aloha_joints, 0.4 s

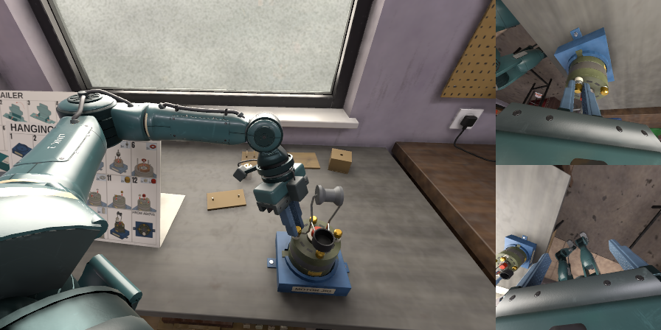R joints 108 65 -83 122 -71 105 -98, 351 -261 284, 1 0 -100, -37 -93 0, 110. L joints 87 54 -91 117 102 -67 -38, 391 124 144, -6 -43 -90, 99 -11 -1, 15. Torso joints 433. Base. Camera 101 48 524, 66 44 -61, 55 -83 0
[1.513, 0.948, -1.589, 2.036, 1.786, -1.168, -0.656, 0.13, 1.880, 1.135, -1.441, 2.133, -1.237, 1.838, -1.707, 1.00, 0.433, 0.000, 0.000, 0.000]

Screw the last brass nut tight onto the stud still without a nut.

[1.513, 0.969, -1.600, 2.073, 1.736, -1.128, -0.549, 0.27, 1.876, 1.137, -1.444, 2.136, -1.243, 1.834, -1.707, 1.00, 0.435, 0.000, 0.000, 0.000]
